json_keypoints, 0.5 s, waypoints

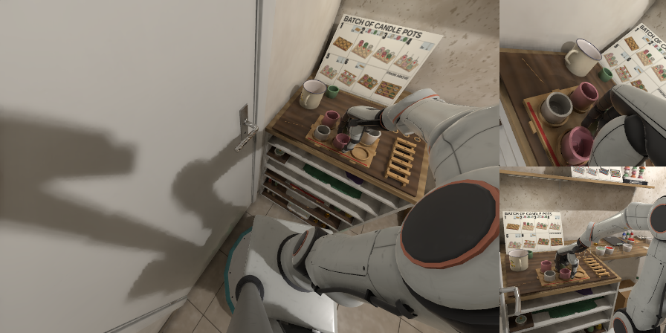R 518 -107 56, 1 -1 -100, 99 13 1, 47, tips 21 19 177, 21 113 178, 9 62 105, -14 59 90, -30 56 80. Camera 7 170 578, 50 11 -86, 21 -98 0
{"arm": {"points": [516.2, -105.9, 176.3, 484.4, -111.2, 55.9, 550.6, -102.3, 56.6], "thumb": [21.5, 19.3, 176.9], "index": [21.4, 113.0, 178.0], "middle": [9.1, 61.7, 104.5], "ring": [-14.1, 58.7, 90.2], "little": [-30.3, 55.9, 79.9]}}

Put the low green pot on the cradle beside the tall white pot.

{"arm": {"points": [519.4, -105.8, 211.4, 487.6, -111.1, 91.1, 553.9, -102.2, 91.8], "thumb": [21.6, 19.2, 176.9], "index": [21.5, 113.3, 178.0], "middle": [9.2, 61.8, 104.8], "ring": [-14.0, 57.3, 93.6], "little": [-29.8, 56.0, 83.6]}}
